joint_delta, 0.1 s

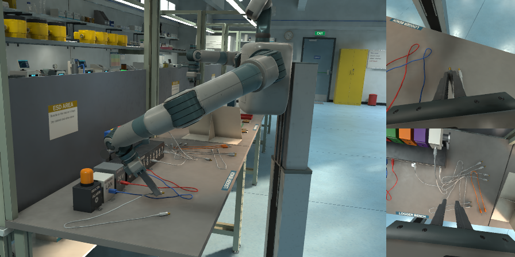R joints 76 99 -71 135 95 -92 53, 333 -495 1148, 0 0 -100, -29 -96 0, 27. L joints 69 43 -99 83 -73 85 53, 482 273 889, -55 -16 -82, -28 96 0, 13. Torso joints 857. Base. Camera 392 1532 1405, -3 -98 -21, -100 3 4

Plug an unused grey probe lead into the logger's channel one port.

R500500500499500500499500 L518457486517473539461487 B500500500
